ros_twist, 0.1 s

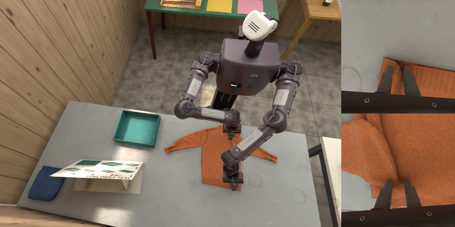R 300 30 28, -1 21 -98, 1 -98 -21, 22. L 629 58 27, 28 33 -90, 6 -94 -32, 18. Base. Camera 840 -258 1231, -46 -11 -88, -18 98 -3

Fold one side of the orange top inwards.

right_twist: {linear: {x: 0.004, y: -0.065, z: 0.032}, angular: {x: -0.16, y: 0.07, z: 0.00}}
right_gripper: {position: 0.024}
left_twist: {linear: {x: 0.000, y: -0.060, z: 0.033}, angular: {x: -0.25, y: -0.04, z: -0.01}}
left_gripper: {position: 0.024}
cmd_vel: {linear: {x: 0.000, y: 0.000}, angular: {z: 0.00}}
